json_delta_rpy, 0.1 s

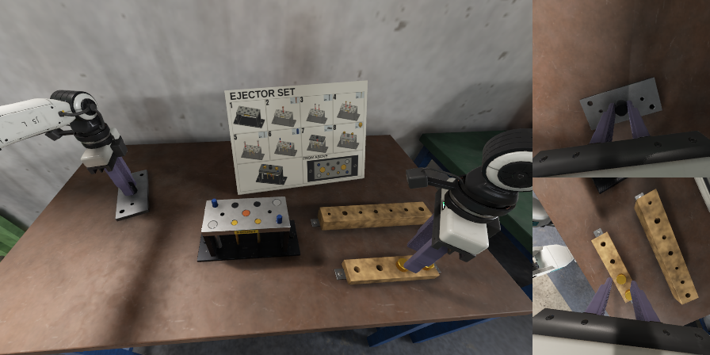R 350 -309 79, 0 0 -100, 85 -53 0, 42. L 588 410 33, 0 0 -100, 97 24 0, 27. Base. Camera 151 0 506, 71 0 -71, 0 -100 0

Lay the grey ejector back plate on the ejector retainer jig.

{"right": {"rotation": {"roll": 0.0, "pitch": 0.0, "yaw": 0.5}}, "left": {"position": {"x": 0.1, "y": 0.0, "z": 2.0}, "grip": 0.00}}
